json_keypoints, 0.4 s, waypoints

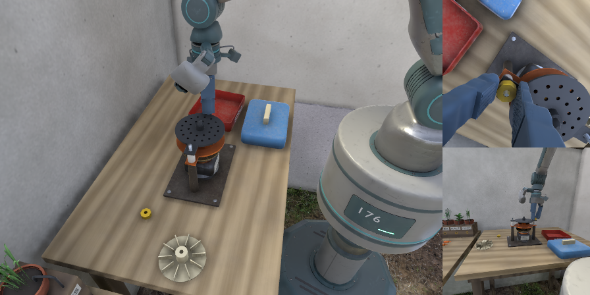R 202 -476 169, 5 4 -100, 80 59 7, 24. Base. Camera 711 -124 620, -61 -38 -69, -52 85 0
{"arm": {"points": [196.4, -480.9, 288.8, 184.9, -488.7, 167.6, 219.9, -462.7, 170.5]}, "base": [0.0, 0.0, 0.000]}

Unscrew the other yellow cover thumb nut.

{"arm": {"points": [194.1, -480.1, 288.5, 193.9, -480.9, 168.1, 193.8, -460.9, 169.7]}, "base": [0.1, 0.1, 0.000]}
